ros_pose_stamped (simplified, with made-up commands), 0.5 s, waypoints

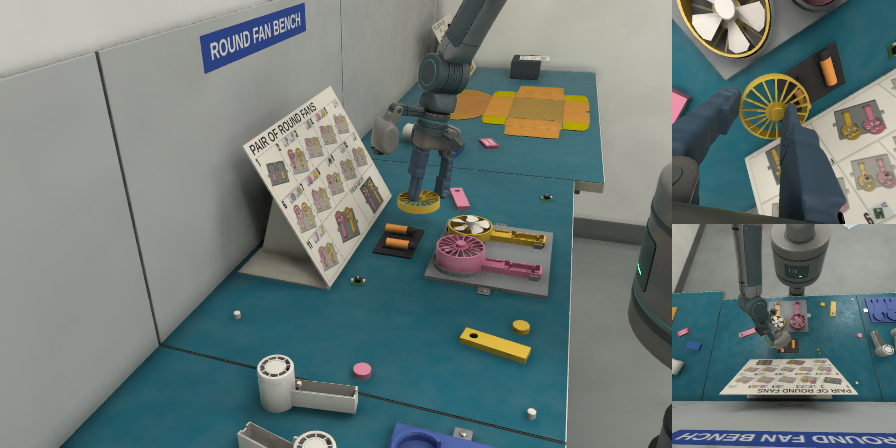R 607 -73 82, 13 17 -98, 61 76 22, 52. Base. Camera 213 977 594, 43 -77 -46, -88 -47 -3
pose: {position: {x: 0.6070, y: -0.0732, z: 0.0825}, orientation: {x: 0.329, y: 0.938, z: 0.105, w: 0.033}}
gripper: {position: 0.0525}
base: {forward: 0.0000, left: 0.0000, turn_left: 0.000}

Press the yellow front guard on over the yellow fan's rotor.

pose: {position: {x: 0.6020, y: -0.0734, z: 0.0860}, orientation: {x: 0.329, y: 0.938, z: 0.105, w: 0.035}}
gripper: {position: 0.0448}
base: {forward: -0.0984, left: -0.0011, turn_left: 0.000}
